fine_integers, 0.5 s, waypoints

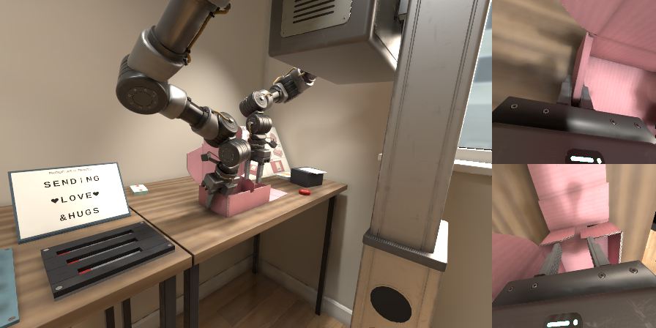R 397 -126 80, 8 0 -100, -100 0 -8, 49. L 404 73 24, 48 0 -88, -1 -100 0, 9. Base. Camera -147 540 299, 65 -74 -19, -75 -66 5
39659,-12617,8031,-21817,21850,-869,4880,40405,7265,2411,-30433,115,-7772,945,0,0,0

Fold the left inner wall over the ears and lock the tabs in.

39681,-17734,9682,-24302,19212,-676,846,43776,4382,2328,-30357,264,-8145,659,4,-1,3
